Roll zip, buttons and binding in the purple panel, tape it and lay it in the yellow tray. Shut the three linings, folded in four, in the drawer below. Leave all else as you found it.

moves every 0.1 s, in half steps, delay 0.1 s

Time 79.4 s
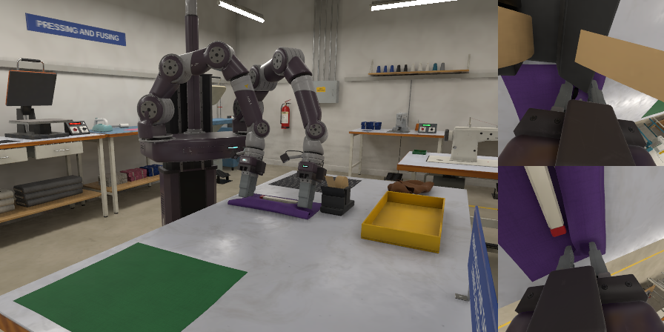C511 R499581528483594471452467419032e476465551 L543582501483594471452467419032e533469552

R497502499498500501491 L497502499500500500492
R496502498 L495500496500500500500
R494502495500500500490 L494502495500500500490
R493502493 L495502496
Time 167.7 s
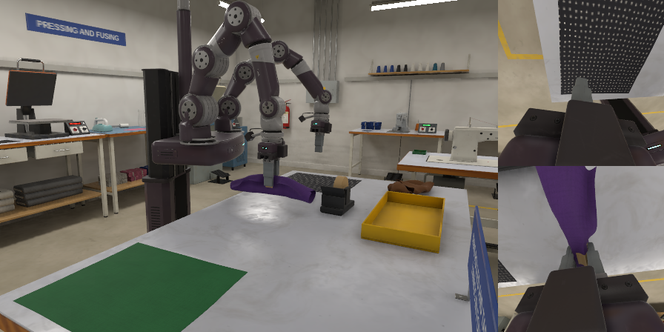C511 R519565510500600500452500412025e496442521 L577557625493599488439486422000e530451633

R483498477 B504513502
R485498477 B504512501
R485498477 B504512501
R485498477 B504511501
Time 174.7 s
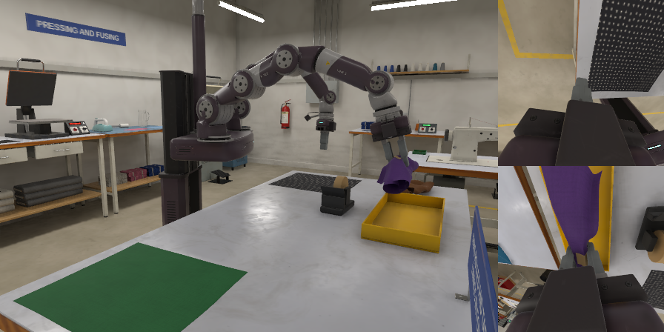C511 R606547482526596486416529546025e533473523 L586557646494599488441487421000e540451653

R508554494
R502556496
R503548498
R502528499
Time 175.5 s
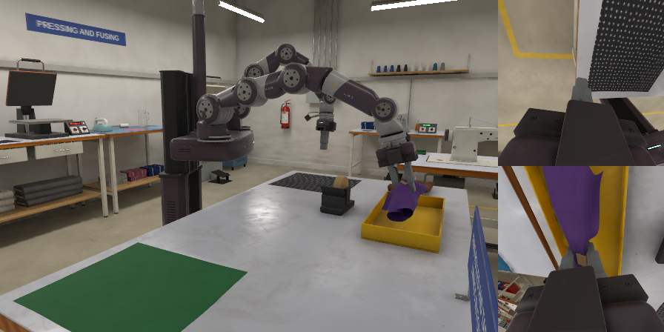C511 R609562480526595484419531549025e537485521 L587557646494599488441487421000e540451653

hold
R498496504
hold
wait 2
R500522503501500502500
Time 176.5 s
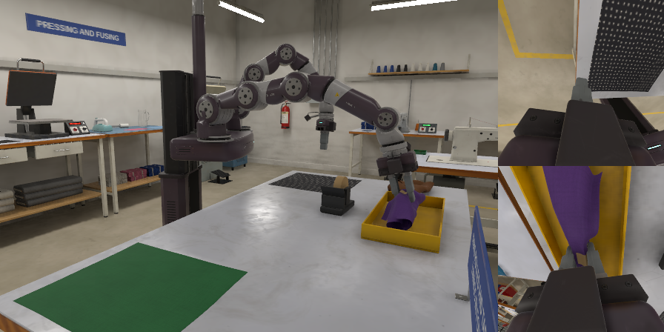C511 R610571481524596486418528549025e539493521 L587557646494599488441487421000e540451653

R496524501502500503500
R496512501
hold
hold
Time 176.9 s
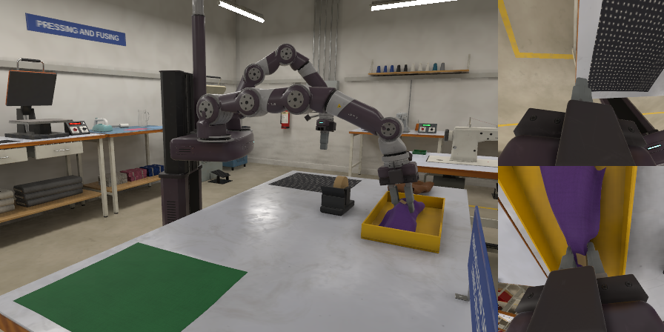C511 R610576481521597487417524550025e540500520 L586557646494599488441487421000e540451653

hold
R498498501500500500520
R498498501499500498537
R497492502498500497500
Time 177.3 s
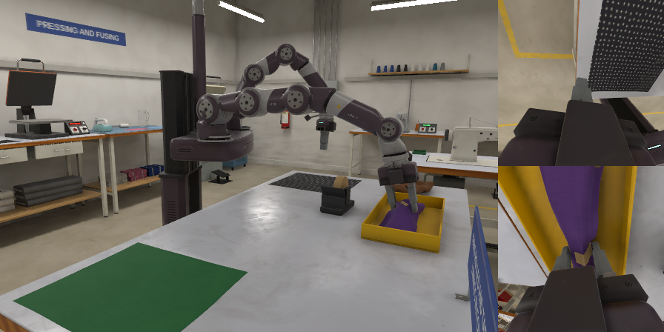C511 R610577481521597487417525550057e540500520 L586557646494599488441487421000e540451653

R495484504496500495500
R492466506496500495500
R486448508498500497500
R481434511
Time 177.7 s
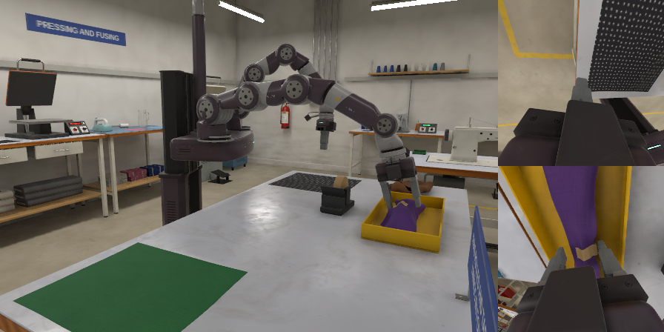C511 R609572481524596485418528549062e539493521 L587557646494599488441487421000e540451653

R478430514
R468434521
R457442526502500503500
R447452533505500506500
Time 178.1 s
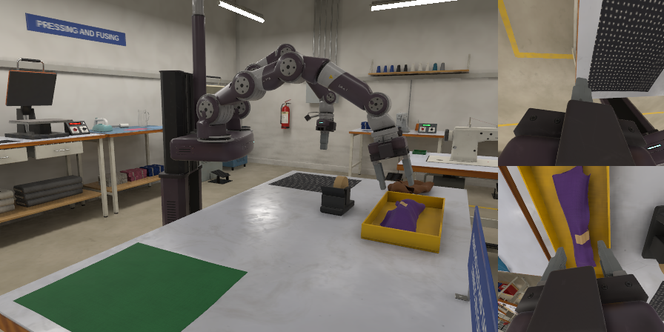C511 R603558485525596485418529549062e534477524 L587557646493599488441486421000e540451653

R445462533506502508500
R464478521
R486492508502500503500
R498500501
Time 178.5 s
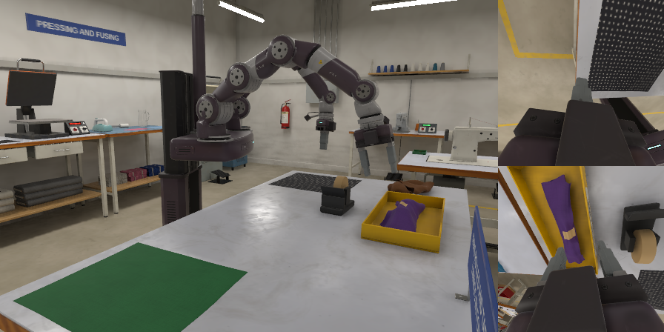C511 R595551490521597487417525550062e528464527 L586557646494599488441486421000e540451653

hold
B500501499
B499504491
B498511476
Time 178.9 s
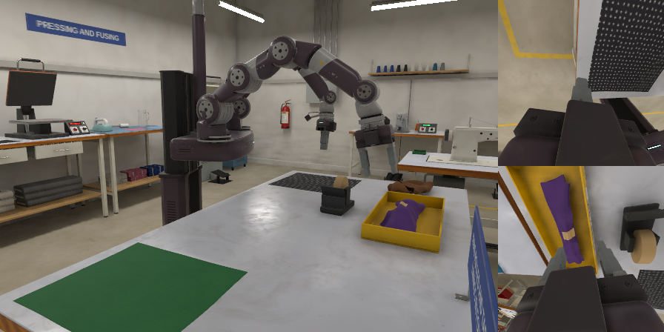C511 R595552490520597487417524551062e529465527 L587557645494599488440487421000e540451653

B497519459
B496526446
B496530438
B496531435
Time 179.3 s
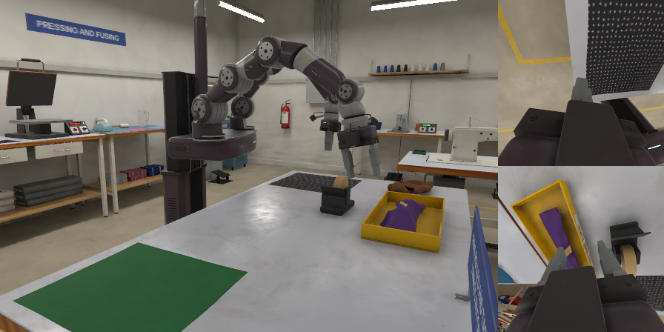C511 R578552482518597485425524561062e519465528 L591557638492599489430487430000e544451652

B496530436
B496526444
B497521456
B498514471
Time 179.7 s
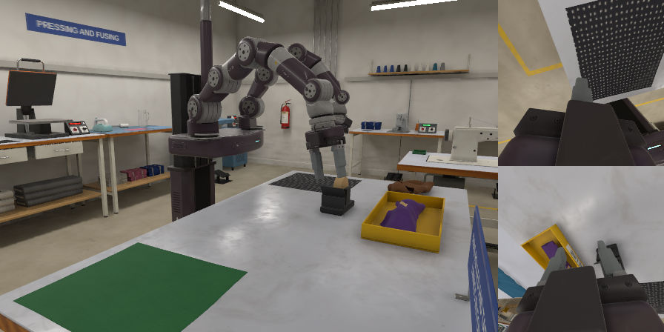C511 R554552477515597482437524574062e504465532 L595557627490599491419486443000e552451648

B499506487
hold
hold
hold
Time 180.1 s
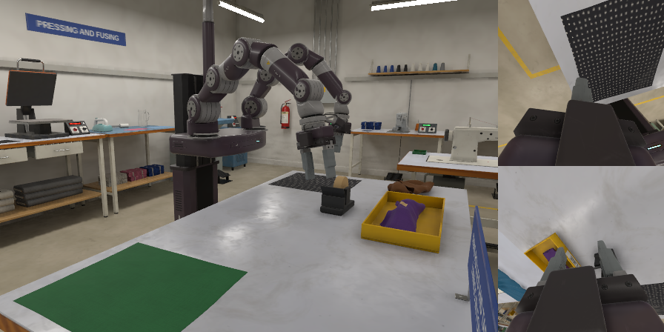C511 R550552476515597481440524576062e500465534 L596557625490599491417486446000e555451647

hold
hold
hold
hold
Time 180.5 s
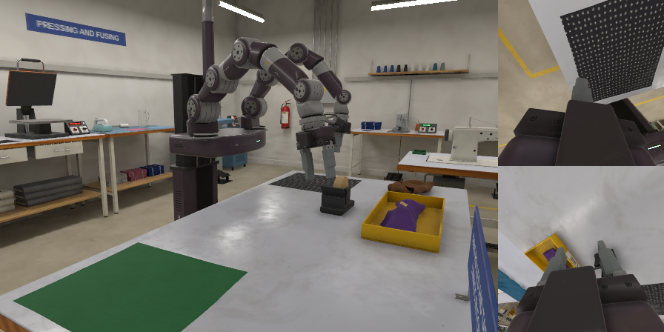C511 R550552476515597481440524576062e500465534 L596557625490599491417486446000e555451647

hold
E508501
E532507
E563513
E587519
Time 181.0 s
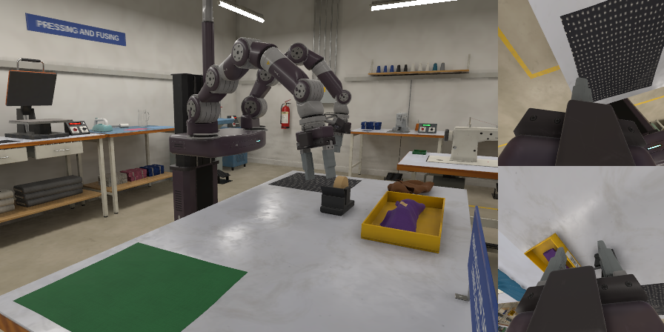C511 R550552476515597481440524576062e500465534 L596557625490599491417487446000e555451647

E594520
E578517
E548510
hold
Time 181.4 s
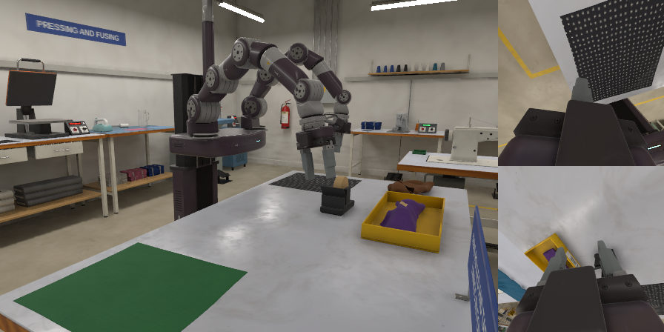C511 R550552476515597481440524576062e500465534 L596557625490599491417487446000e555451647

hold
hold
hold
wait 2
R510498527501498502500 L504502495499510498500
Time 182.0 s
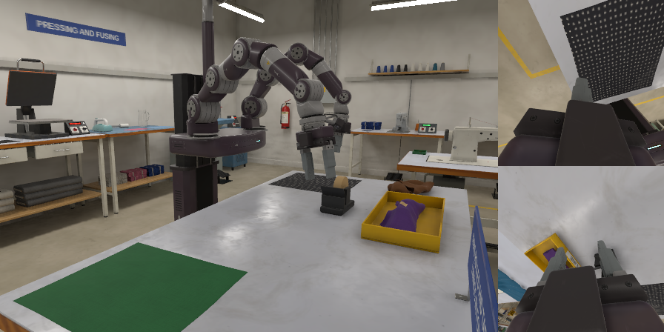C511 R550552476515597481440524576062e500465534 L596557625490599491417487446000e555451647

R521496552504494503500 L511506487501518497500
R527496563505492504500 L514510483501522497500
R529496562505494504466 L514510483499522498528
R528498565505494504500 L514510483499522498500
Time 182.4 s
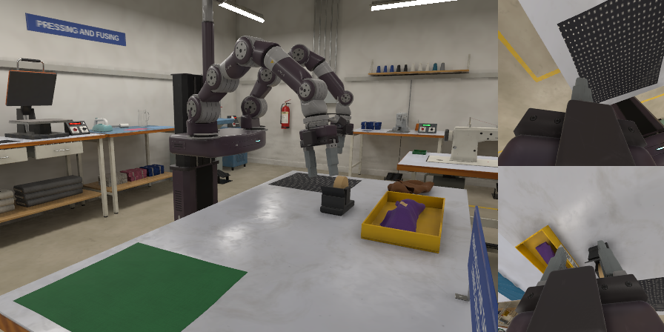C511 R554551484513598484437521574062e503463538 L598558622490599493411488456000e556453645

R529496566505492504500 L514508483501524497500
R528496569505492504500 L513508482500526496500
R529498571505492504500 L515510481500526496500
R533498573505490504500 L516510480500526496500
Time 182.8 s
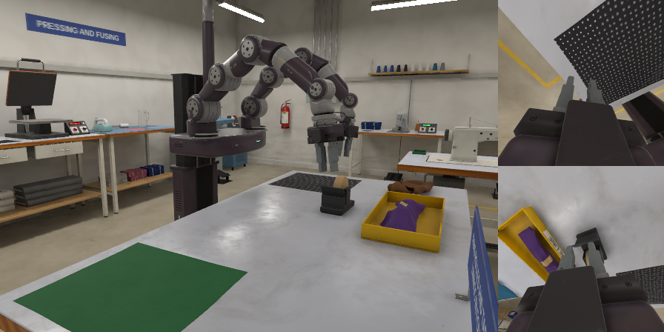C511 R560551499511599487432517572028e507461544 L602561618490599495404489473028e559457642

R531500570505492504500 L515510481501524497500
R517500545504496503500 L509506488499514498500
R504500516503498501500
hold
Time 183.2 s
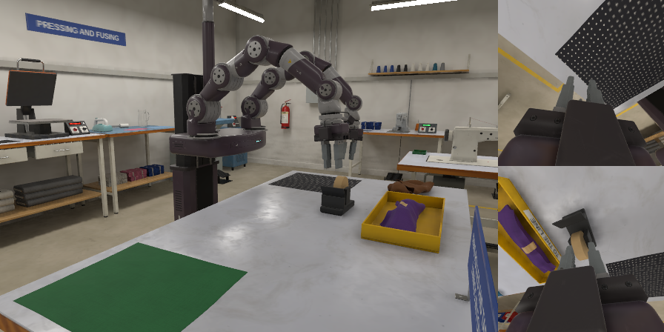C511 R567552512508599490428513568028e510461550 L605563614491600496401491489028e561461639

L496496502500500500500
hold
hold
L498500501
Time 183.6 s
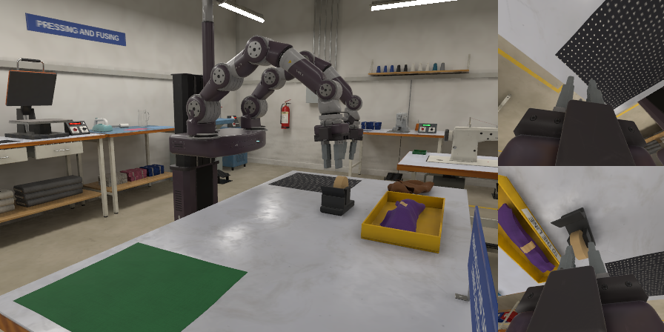C511 R567552512508599491428512568028e511461550 L605563614491600496401491489028e561460639

hold
R497498499
hold
hold
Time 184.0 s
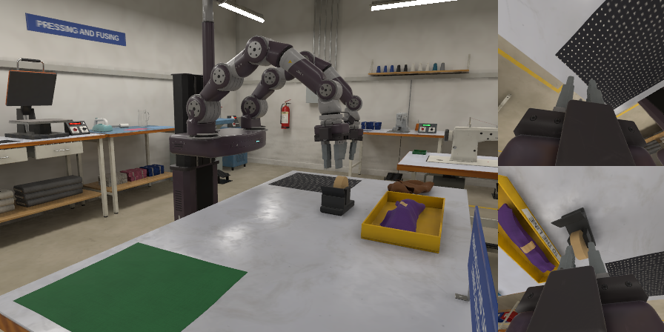C511 R567552512508599491428512568028e511461550 L605563614491600496401491489028e561461639

hold
R513502534502496504500 L504504491501512497500
R527508567505492504500 L513510482501524497500
R533514578505492504500 L518514479501530497500
R533520578506492506500 L518516479500530496500
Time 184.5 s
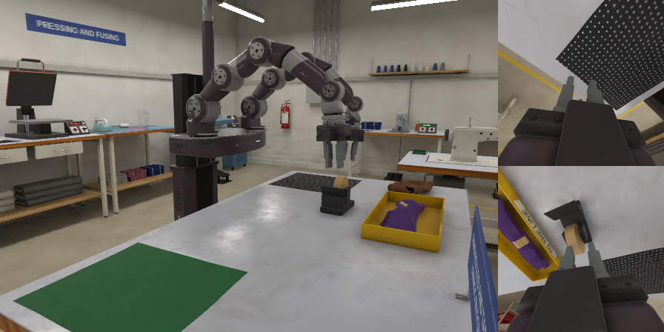C511 R570553519507600493425510566028e513462553 L606564612492600497400492498028e562463638

R530524577506490506500 L515516481500528496500
R526526574505490504500 L513516482500528496500
R526528570505492504500 L511518483500526496500
R524530566506492503500 L511520483501526497500
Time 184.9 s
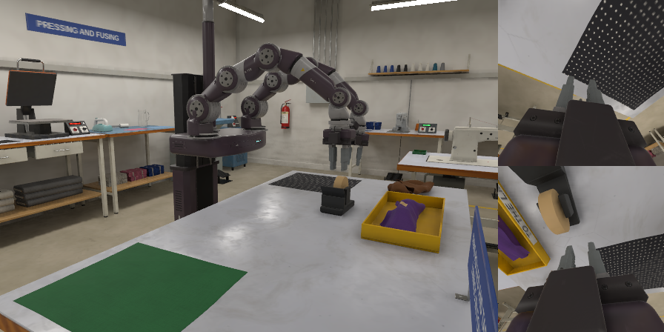C511 R577558536502600496421504561028e519466560 L610568607494600499402494520028e565468634

R521534561506492503500 L510520485499524498500
R521536557505494504500 L507520487498524496500
R520540550504494503500 L505520488500524496500
R516544543503496501500 L506520490501522497500
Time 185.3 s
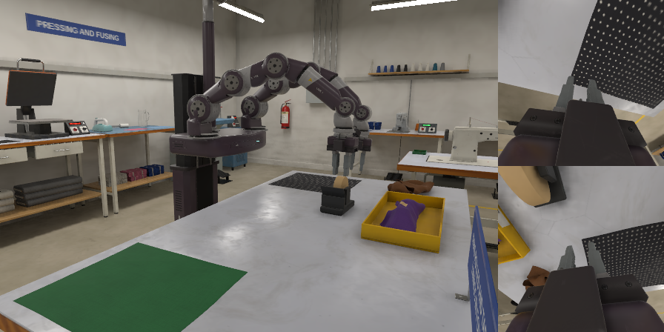C511 R582566549499600500418499557028e525473565 L613573604495600500408496539028e567473631

R514548535503498501500 L506518490501520497500
R513546529 L504516491500520496500
R507528517 L502510495499512498500
R499508507 L499502498
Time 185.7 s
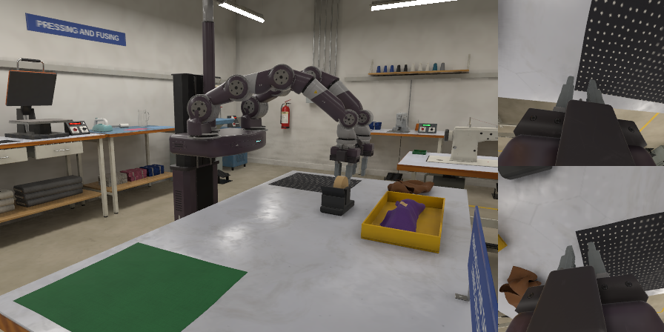C511 R586576558497600501416497555028e530482569 L614578602498600502415497553028e568477629

hold
hold
hold
hold
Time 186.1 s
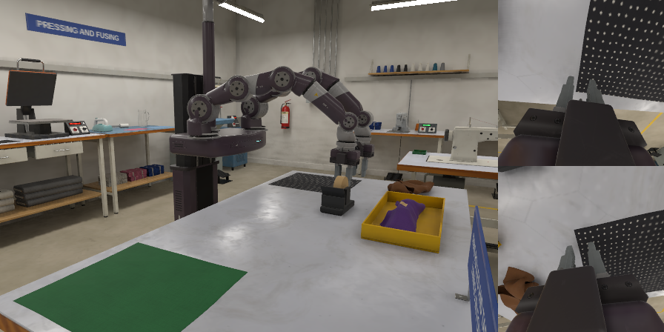C511 R587577559498600501416497555028e531483569 L614578602497600501416497554028e568478629

R496516500 L496516509
R494532501 L492530515
R495534503 L493532513
R495526503 L494526506
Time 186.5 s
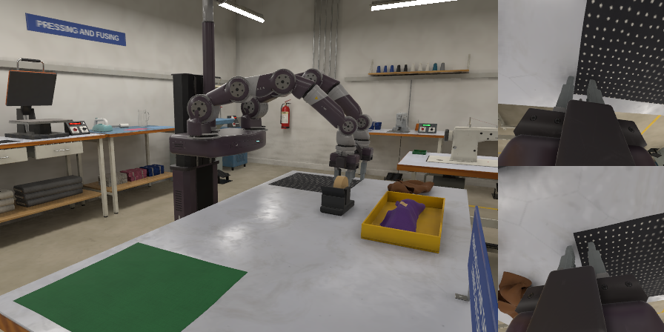C511 R586582559497600502416497555028e531485569 L614583604497600501416497554028e569479629

R492512502 L493514504
R488506504500500500491 L490504503499500498491
R488506507 L488504507500500500500
R488506507500500500472 L488506507500500500490
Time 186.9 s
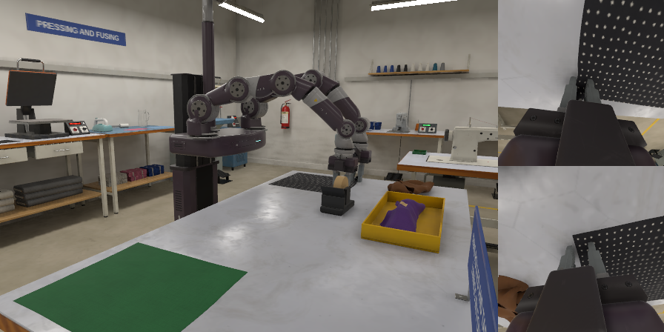C511 R585584559498600501416498555028e532486569 L613585604498600501416498554020e569480629

R486506508 L488506507500500500490
R485506506 L486506508501500502494
R488506504 L489506506501500502494
L495506503501500502495
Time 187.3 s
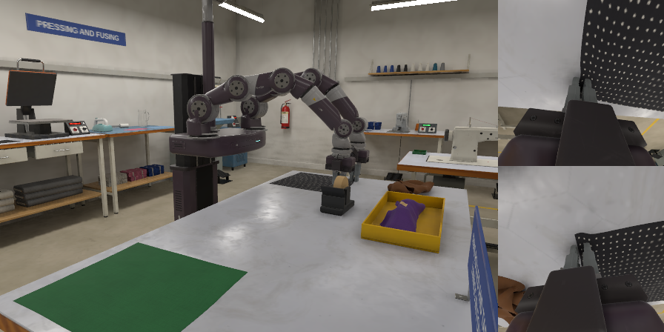C511 R584584561499600501416498555000e531484570 L611585605498600501416498554010e568479630

L496506502500500500495
L496506502500500500495
hold
hold
R497496499501500502512 L496502502
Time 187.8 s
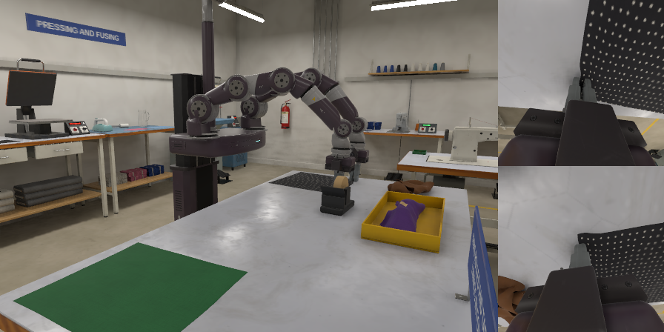C511 R584584561499600501416498555000e531484570 L611585606498600501416498554009e568479630

R497488499501500502538 L496500502
R493482504497506499500 L496498502
R487482509496512497500
R484490513499510498500
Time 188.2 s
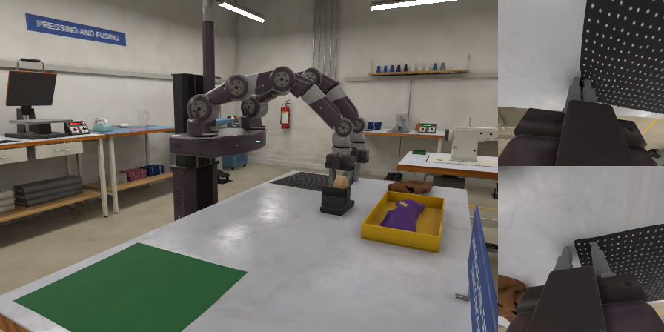C511 R583582561498600501417498556038e530482570 L611585606498600501416498554008e568478630

R484502513
R490514507
R496520502
R493514504
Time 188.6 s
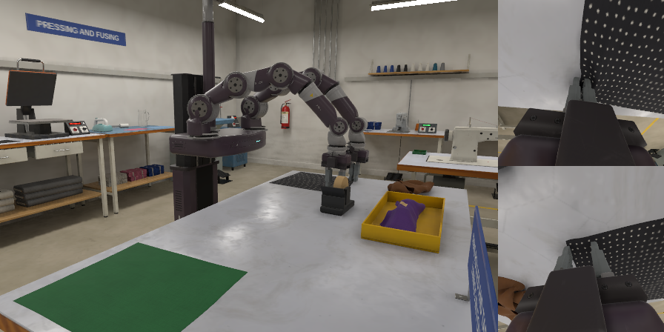C511 R581583563499600501420499560038e529480572 L611585606498600501416498554008e568478630

R486504508500500500488
R482506509500500500500
R484504509500500500490
R482504509501500502490
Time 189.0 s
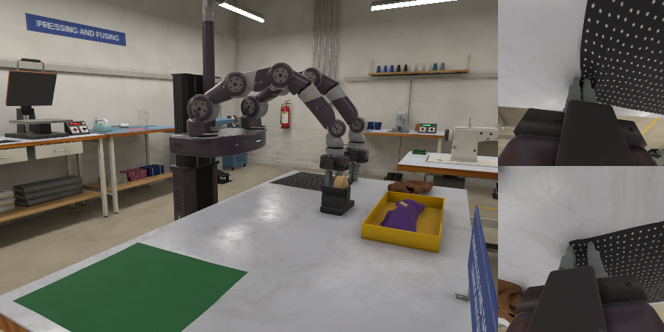C511 R579584564500600500420500560026e529479572 L611585606498600501416498554008e568478630

R484504509501500502496
R488504507
hold
hold
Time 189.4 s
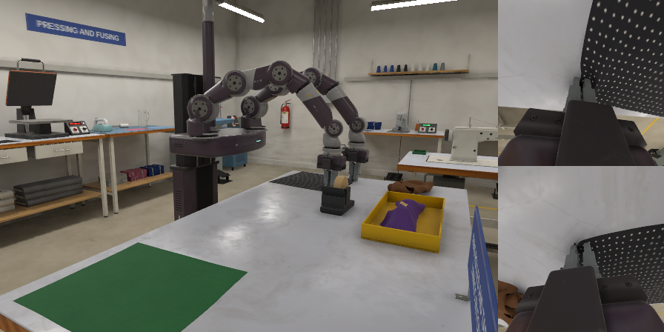C511 R577584566500600500420500560013e528478573 L611585606498600501416498554008e568478630

R496504500501500502494
R496504500501500502494
R496504500500500500495
hold
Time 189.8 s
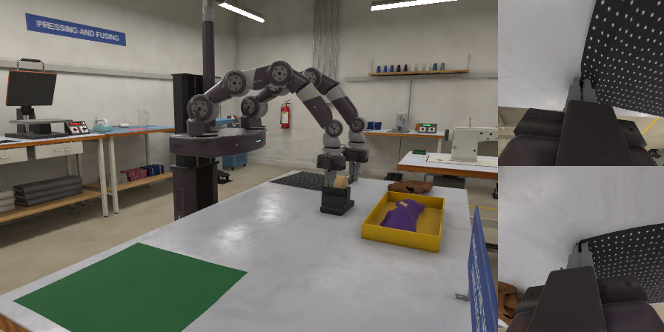C511 R577584566500600501420499560005e528478573 L611585606498600501416498554008e568478630

hold
hold
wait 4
R503502489501496502500 L499496494500498500500
R512498480500492500500 L499494489499496498500
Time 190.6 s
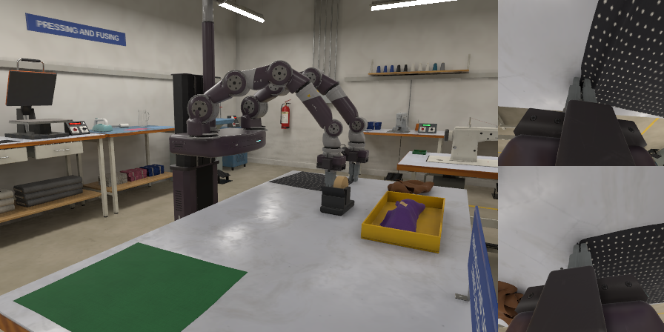C511 R577584566500600500420500560002e528477573 L611585606498600501416498554008e568478630

R518494474499490498500 L500492487499494498500
R520490473499488498500 L499490489499494498500
R516490475500488500500 L499490489499494498500
R515490478500490500500 L499492489499494498500
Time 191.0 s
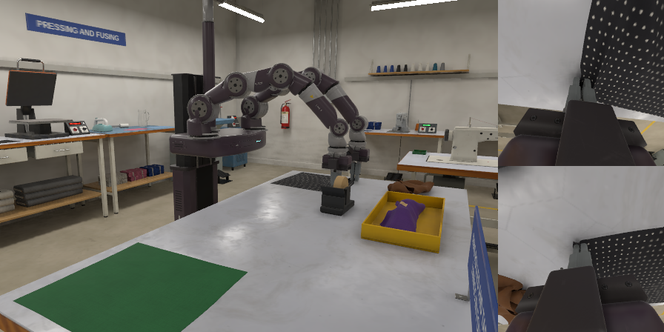C511 R582583560500600500415500553002e529480571 L611583603499600500414499550008e567478629

R510494485499494498500 L499494494499496498500
R502496495 L497498499
hold
hold
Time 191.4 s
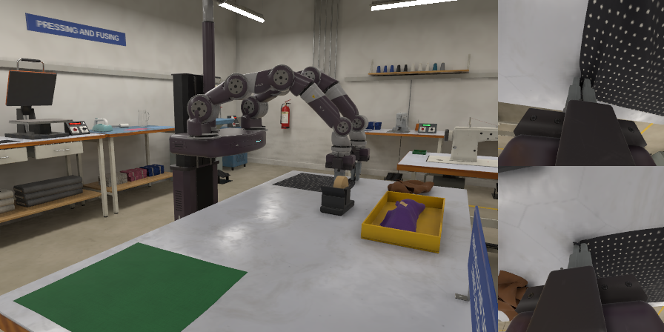C511 R583582558500600500413500550002e530481569 L611583602500600500412500548008e567477629

R490484507 L491484505
R482468512 L482468509
R471456518 L473456517499502498500
R463448524499502498500 L463450524
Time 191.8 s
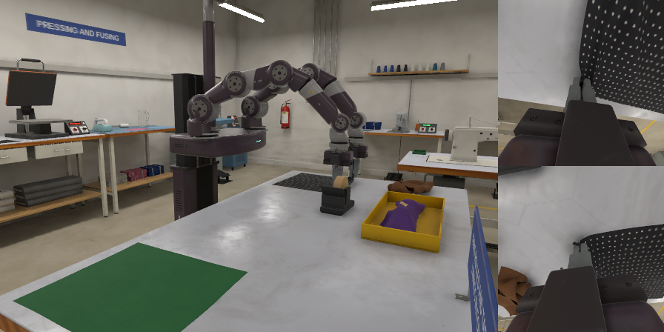C511 R581578560501600500413501550002e528477570 L609579603500600499413501548008e565474630

R453442530 L456444533499502498500
R445438534497502499500 L451440535499504498500
R443438537 L447442537
R443442537500502500500 L446446538500502500500
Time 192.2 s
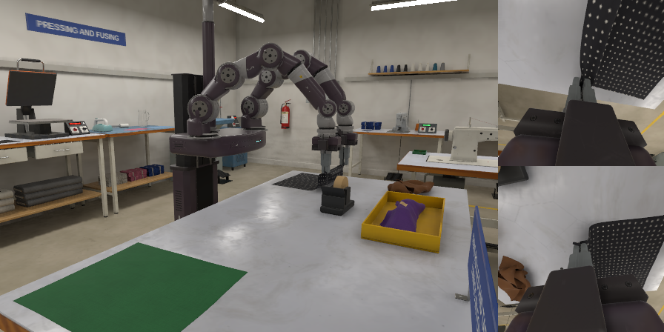C511 R571565567503600498414503551002e520463574 L600566610503600498414503550008e557460635

R439454539500504500500 L442458540499504498500
R436470541499504498500 L441472543
R435494544499502498500 L440494544501502497500
R435518544499502498500 L440516544501504497500
